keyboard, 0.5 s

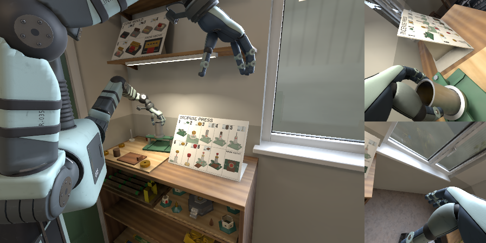R 91 -4 383, 0 100 0, 97 0 23, 81, tips 13 -10 103, 18 89 104, 3 90 105, -11 90 102. L -182 317 1120, 0 100 0, -97 0 23, 53, tips 11 -7 104, 20 -72 105, 5 -74 105, -8 -35 47. Base. Camera 507, -1 26 96, 100 5 0

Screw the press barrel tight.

L> d6 q56 z12 thumb 0 5 0 index 0 -4 0 middle 1 -7 -1 ring 0 1 7
